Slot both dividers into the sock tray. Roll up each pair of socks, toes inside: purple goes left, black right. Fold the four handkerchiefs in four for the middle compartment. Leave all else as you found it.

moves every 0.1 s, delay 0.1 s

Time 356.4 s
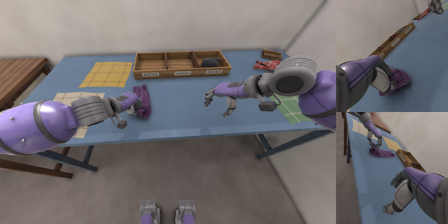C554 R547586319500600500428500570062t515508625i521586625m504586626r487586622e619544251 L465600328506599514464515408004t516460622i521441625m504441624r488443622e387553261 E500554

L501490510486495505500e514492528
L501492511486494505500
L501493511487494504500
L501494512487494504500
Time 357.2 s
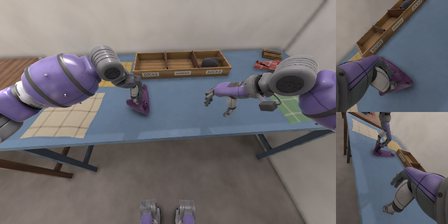C554 R547586318500600500428500570062t515508625i521586625m504586626r487586622e619544251 L465594336495597475481474405004t516460622i521441624m504441624r488444622e400549280 E500554

L500500513487493502500
L500500513487493502500
L501502513487493501500
L501503513487493501500
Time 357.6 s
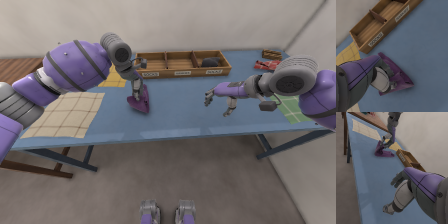C554 R547586318500600500428500570062t515508625i521586625m504586626r487586622e619544251 L466594341497588453493453412004t516460622i521441624m504441624r488444622e412547290 E500554

L500504513487493501500
L500505513487494501500
L499508513486494500500
L499509514486494500500t501491497
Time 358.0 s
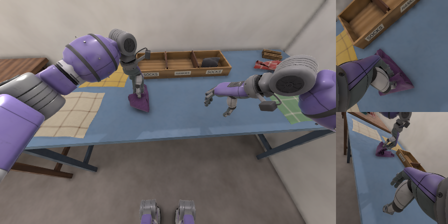C554 R547586318500600500428500570062t515508625i521586625m504586626r487586622e619544251 L466596346502576435501435424004t516460622i521441624m504441624r488444622e424546296 E500554

L498510513488494500500
L498510511489494500500
L498508509491495500500i500507498m500503499
L499505506494497500500
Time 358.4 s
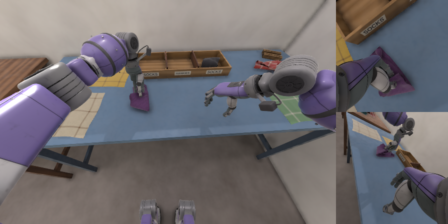C554 R547586318500600500428500570062t515508625i521586625m504586626r487586622e619544251 L466599350508563423507423437004t516460622i521442624m504441624r488444622e441543301 E500554

L499503503497499500500r500501500
hold
Lt501490496
hold
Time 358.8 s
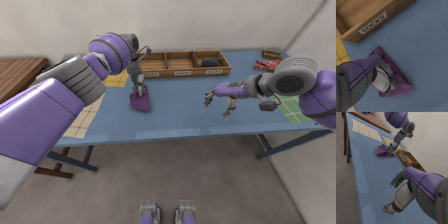C554 R547586318500600500428500570062t515508625i521586625m504586626r487586622e619544251 L466600351509561421507421439004t516461623i521442625m504441624r488445622e447541302 E500554

hold
hold
L500500501501500500500t501490497
L500499502502500500500
L500499502502500501500t501491497
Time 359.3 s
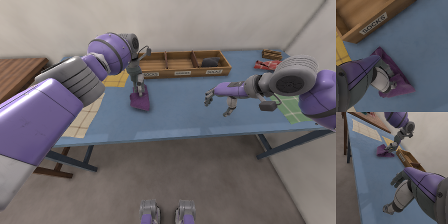C554 R547586318500600500428500570062t515508625i521586625m504586626r487586622e619544251 L466600352509562422507422438004t516460623i521442625m504441624r488445622e445541302 E500554

L500500502502500501500t500495498i499504499m501501500r500499500
L500500502502500500500t500502500i500499500m500498500r500495500
L500499502503500500500t499510502i500494501m500494501r500490500
L500499503t499508502i500496501m500497501r500494500
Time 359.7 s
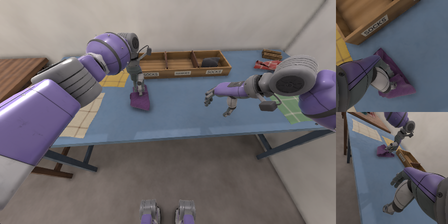C554 R547586318500600500428500570062t515508625i521586625m504586626r487586622e619544251 L466599353508565425508424435010t515464623i521439625m504439625r488440622e443542302 E500554

L499498503502500500500t499512501i500492501m500493501r500492500
L500495505504500500500t500503500i500498500m500499500r500498500
L499487511507500501500t500506500i500494500m500494500r500494500
L498479516510500502500t501500500i500499500m500499500r500499500
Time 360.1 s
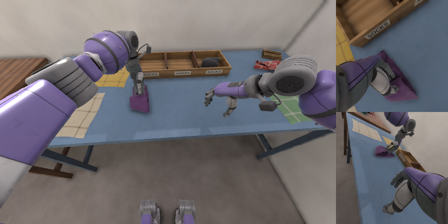C554 R547586318500600500428500570062t515508625i521586625m504586626r487586622e619544251 L465597356508570429508429430024t515473625i521434626m504434625r487433622e441541302 E500554

L498479512513501501500t500505500i500495500m500495500r500495500
L499483504514502501500t500501500i500499500m500499500r500499500e464498492
L499486498515502501500t500505500i500495500m500495500r500495500
L501486496515502501500t500501500i500499500m500499500r500499500
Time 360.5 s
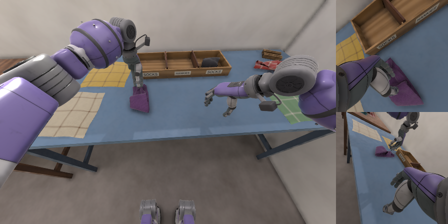C554 R547586318500600500428500570062t515508625i521586625m504586626r487586622e619544251 L465589359505584446508445417032t515476625i521430626m504430625r487429622e428539299 E500554

L501487495515502501500t500505500i500495500m500495500r500495500
L501487494515503501500t500502500i500499500m500499500r500499500
L501489492514503501500t500505500i500496500m500496500r500496500
L502491491514503501500t500501500i500499500m500499500r500499500
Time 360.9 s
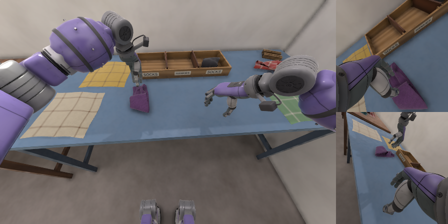C554 R547586318500600500428500570062t515508625i521586625m504586626r487586622e619544251 L465584357501594466505466406039t515480625i521426626m504426626r487426622e416540294 E500554

L502495489515504500500t500504500i500497500m500496500r500496500
L501497487515505499500t500501500i500499500m500499500r500499500
L501498486514505499500t500504500i500497500m500497500r500497500
L501500486514504500500t500502500i500499500m500499500r500499500e480503484
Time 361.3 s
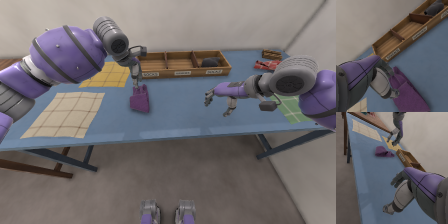C554 R547586319500600500428500570062t515508625i521586625m504586626r487586622e619544251 L465582353500599488499488401045t514483625i521423626m504423626r487423622e406543287 E500554

L502501486514504500500t501503500i500497500m500497500r500497500
L502501485514505499500i500499500m500499500r500499500
L501503485514505499500t500502500i500498500m500498500r500498500
L501506486514504499500
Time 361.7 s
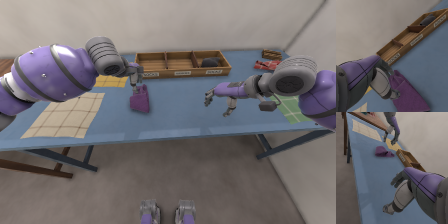C554 R547586319500600500428500570062t515508625i521586625m504586626r487586622e619544251 L466583347501599511492511401050t515486625i521421626m504421626r487421622e398545280 E500554

L501509486515504499500
L501512486515503499500
L501513487514503498500
L501511489512503498500
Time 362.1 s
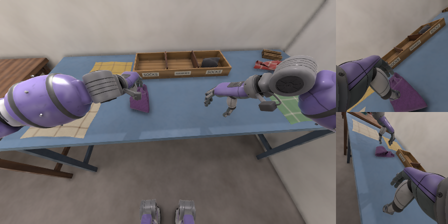C554 R547586319500600500428500570062t515508625i521586625m504586626r487586622e619544251 L466587343503595530488530405051t515486625i521420626m504420626r487420622e394549273 E500554

L501510492509503499500
L501507494507502499500
hold
hold
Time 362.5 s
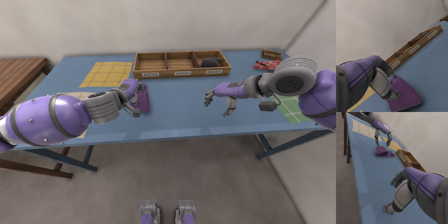C554 R547586319500600500428500570062t515508625i521586625m504586626r487586622e619544251 L467590340507590542485543411051t515486625i521420626m504420626r487420622e391554266 E500554

hold
L500505500500501500500t500501500i500499500m500499500r500499500e499498501
L500511499500502500500t500502500i500498500m500498500r500498500
L499516498500503501500
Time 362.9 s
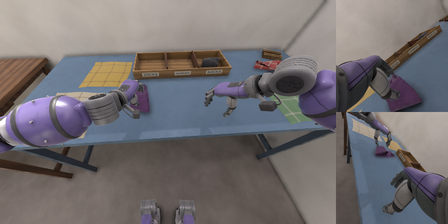C554 R547586318500600500428500570062t515508625i521586625m504586626r487586622e619544251 L467592340507590542484543411053t515487625i521419626m504419626r487419622e390554266 E500554

L499520497500504500500t500502500i500498500m500498500r500498500
L499522497500504500500
L499521498500503500500t500502500i500498500r500498500
L500516498500503500500m500499500
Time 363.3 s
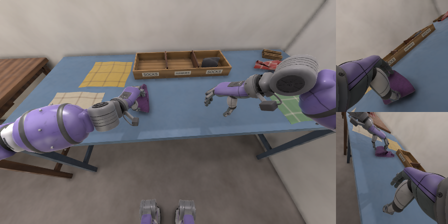C554 R547586318500600500428500570062t515508625i521586625m504586626r487586622e619544251 L467601339509590542479543412057t515489625i521417626m504417626r487417622e390557263 E500554

L500510498
L500505499
hold
hold
hold
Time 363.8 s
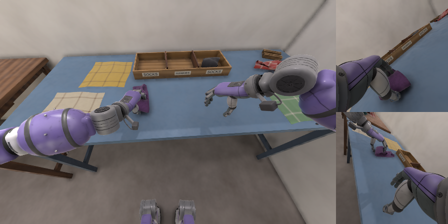C554 R547586318500600500428500570062t515508625i521586625m504586626r487586622e619544251 L467604338510591541478543412058t514489625i521417626m504417626r487416622e390557263 E500554

L500501501499500500500t501499500i500499500m500501500r500504500
L500502502t501495500i500502500m500502500r500506500
Lt501490499i500505499m500503499
L500501502499500500500t501490499i500506499m500504499
Lt501485498i500509499m500506499r500504500
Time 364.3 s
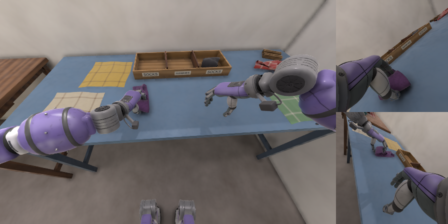C554 R547586318500600500428500570062t515508625i521586625m504586626r487586622e619544251 L467604338510591540477541412051t515485624i521419626m504418625r487421622e390557263 E500554

L500500501t501487498i500509499m500507499r500505500
L500501501499500500500t500489498i499508499m500507499r500506500
Lt500492499i499507500m500507500r500506500
L501500501t500494499i500506500m500506500r500505500
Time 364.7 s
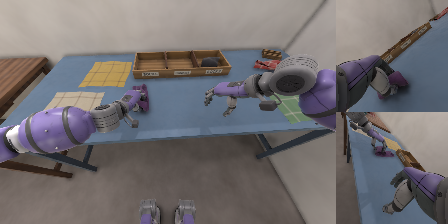C554 R547586318500600500428500570062t515508625i521586625m504586626r487586622e619544251 L467604339510592539477540411025t516468622i521430624m504427624r487427622e390557264 E500554

L501501501499500500500t500495499i500505499m500505500r500505500
L500501501t500494499i500506499m500505500r500506500
L500501501499500500500m500504500
L500501501t500495499i500505500m500504500r500504499
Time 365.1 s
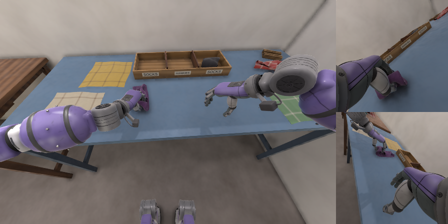C554 R547586318500600500428500570062t515508625i521586625m504586626r487586622e619544251 L467605339510592538477539411014t516463622i521435624m504433624r487434622e390557264 E500554

L500501501499500501500t501494498i500505499m500504499r500504499
L500501502i500505499m500504499
L500501502499500500500t501494499i500505499m501504500r500503500
hold
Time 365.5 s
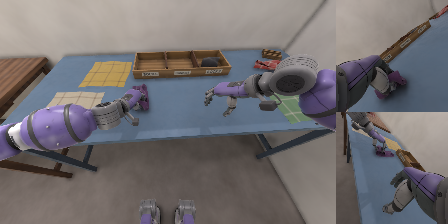C554 R547586318500600500428500570062t515508625i521586625m504586626r487586622e619544251 L467605340509592537477538410011t516462621i521437624m504436624r487437621e391557265 E500554

L500501501499500500500t500493498r500502500
Lt501492498i500506499m500504499r500503500
L500502501499500500500
L500502501t501492497i500507498m500504499r500503500
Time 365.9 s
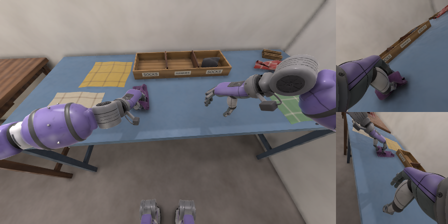C554 R547586318500600500428500570062t515508625i521586625m504586626r487586622e619544251 L467605340509593536477537410009t516462622i521438625m504438625r487439622e391557265 E500554

L500502501499500500500t500491497m500504499
Lm500504499
L500502500499500500500i499507498
hold
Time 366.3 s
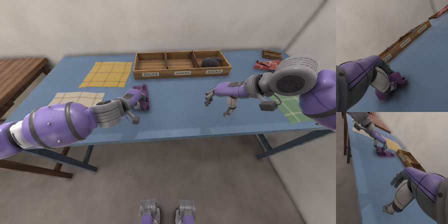C554 R547586318500600500428500570062t515508625i521586625m504586626r487586622e619544251 L467605340509593535477536410009t516462623i521439625m504439625r487441622e391556266 E500554

Lm500504499r500502499
Lt501490497
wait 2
L499502499r501502500 B501500500
L498502496i500508498 B503499499
L496502493500499500500m500504499e497496497 B506499497
L495502491e495495495 B508499496
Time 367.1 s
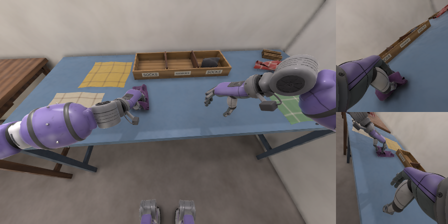C554 R547586319500600500428500570062t515508625i521586625m504586626r487586622e619544252 L466605339509593535477536410008t516462623i521439625m504439625r488442622e390556265 E500554

L494502489499499500500t501489496m500505498e495498492 B510498495
L493502486499499500500r500502500e493499490 B512498495
L493502485499499500500e493498489 B514498494
L492502484499498500500e492497488 B515498494
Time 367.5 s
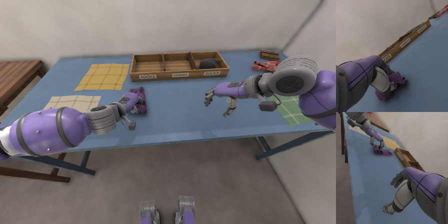C554 R547586318500600500428500570062t515508625i521586625m504586626r487586622e619544252 L464605333509593535478536409008t516462623i521439625m504440625r488442622e387555261 E500554

L491502483r500502499e492496488 B515497494
L492502483500499500500e492496488 B514497494
L493502484500499500500 B514497494
L493502486 B512498494
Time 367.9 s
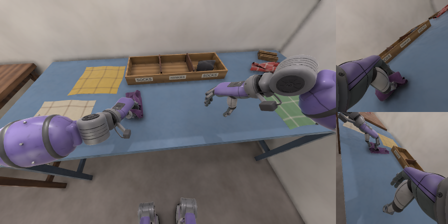C554 R547586319500600500428500570062t515508625i521586625m504586626r487586622e619544251 L460605326508593535480536409008t516462623i521439625m504440625r487443622e384553256 E500554

L494502488500499500500 B511499495
L495502489 B509499496
L496501492499499500500 B506499497
L498502495499499500500 B504499498
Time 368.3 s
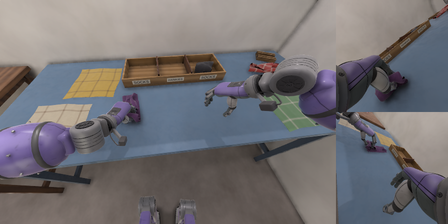C554 R547586318500600500428500570062t515508625i521586625m504586626r487586622e619544251 L458605322508593535481536409008t516462623i521439625m504440625r487443622e382551252 E500554

hold
hold
hold
L500499500
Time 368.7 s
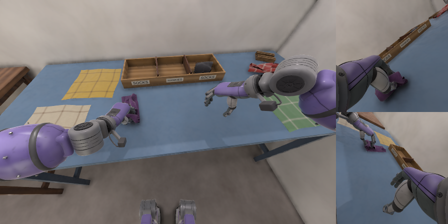C554 R547586318500600500428500570062t515508625i521586625m504586626r487586622e619544251 L458605321507593535482536408008t516462623i521439625m504440625r487443622e382552252 E500554

L500496502497499501500
L500493504493498501500
L501488506489496502500
L501484508487495502500
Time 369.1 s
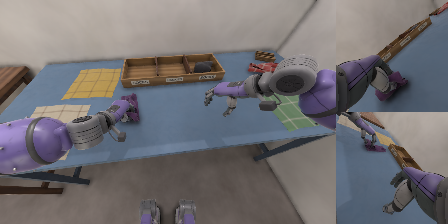C554 R547586318500600500428500570062t515508625i521586625m504586626r487586622e619544251 L458602322505596526484527405008t516462623i521439625m504440625r487443622e383550256 E500554

L501484509486496502500
L500487510485496502500
L499489510485495501500
L499491510486494501500
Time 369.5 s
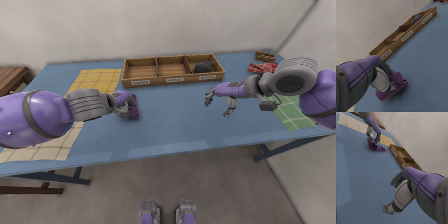C554 R547586318500600500428500570062t515508625i521586625m504586626r487586622e619544251 L458596326501600505491505401008t516462623i521439625m504440625r488443622e387547265 E500554

L498492511486494501500
L498493512486495501500
L498494512486495501500e511492519
L498495512486494500500
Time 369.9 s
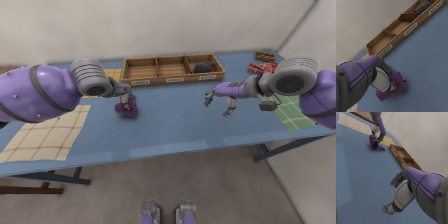C554 R547586318500600500428500570062t515508625i521586625m504586626r487586622e619544251 L457593330500599483499483401007t516462623i521440625m504441625r488443622e392544273 E500554

L498496513486494500500
L497497514486495500500
L496499514486495499500
L496500514487495499500
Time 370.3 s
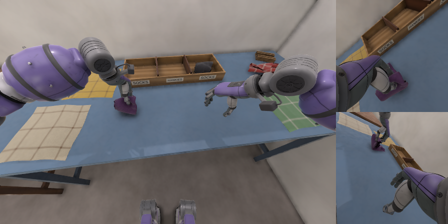C554 R547586318500600500428500570062t515508625i521586625m504586626r487586622e619544251 L456592335503593462507462408007t516462623i521440625m504441624r488443622e398543281 E500554

L496502514487495499500
L496503514486494499500
L496504514486494498500
L496506514486495498500
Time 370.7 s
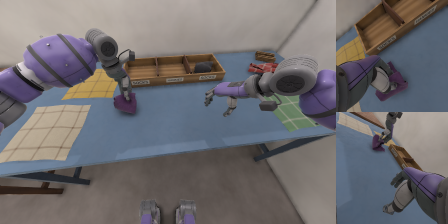C554 R547586318500600500428500570062t515508625i521586625m504586626r487586622e619544251 L454592340508584446513446417007t516462623i521440625m504441624r488443622e404543286 E500554

L496509514487496498500
L496510514487497498500
L496510513487497498500
L496510512488497498500
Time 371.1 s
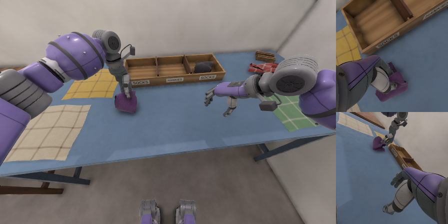C554 R547586318500600500428500570062t515508625i521586625m504586626r487586622e619544251 L453595345515570430514429431007t516462623i521440625m504441624r488444622e415543293 E500554

L496509509491498498500
L497506506494498499500
hold
hold
